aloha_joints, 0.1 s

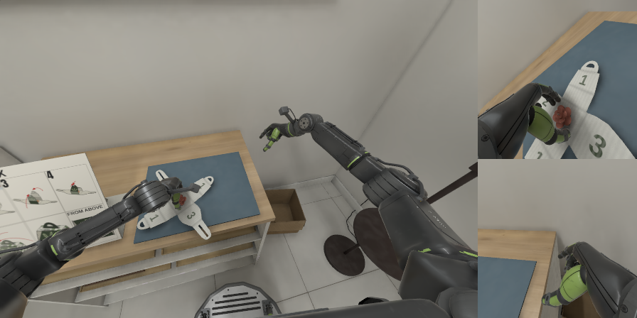R joints 61 36 -56 64 81 -50 31, 658 -178 110, -5 62 -78, 99 -4 -10, 58, tips 15 -3 124, 15 96 126, 6 44 74, -10 40 66, -21 39 60. L joints 38 46 -59 120 20 -84 69, 456 185 34, 3 1 -100, -99 -13 -3, 59, tips 15 -9 124, 24 -82 125, 6 -82 125, -10 -40 66, -21 -39 59. Torso joints 456. Base. Camera 104 -8 586, 69 -7 -72, -10 -99 0
[0.672, 0.802, -1.030, 2.102, 0.347, -1.469, 1.211, 0.61, 0.015, -0.009, 0.124, 0.024, -0.082, 0.125, 0.006, -0.082, 0.125, -0.010, -0.040, 0.066, -0.021, -0.039, 0.059, 1.069, 0.628, -0.972, 1.124, 1.410, -0.874, 0.546, 0.60, 0.015, -0.003, 0.124, 0.015, 0.096, 0.126, 0.006, 0.044, 0.074, -0.010, 0.040, 0.066, -0.021, 0.039, 0.060, 0.456, 0.000, 0.000, 0.000]

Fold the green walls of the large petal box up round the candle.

[0.707, 0.804, -1.002, 2.138, 0.395, -1.526, 1.196, 0.59, 0.015, -0.011, 0.124, 0.024, -0.083, 0.125, 0.006, -0.082, 0.125, -0.010, -0.040, 0.066, -0.021, -0.039, 0.059, 1.069, 0.628, -0.972, 1.124, 1.410, -0.874, 0.546, 0.60, 0.015, -0.003, 0.124, 0.016, 0.097, 0.126, 0.006, 0.044, 0.075, -0.010, 0.040, 0.066, -0.021, 0.040, 0.060, 0.456, 0.000, 0.000, 0.000]
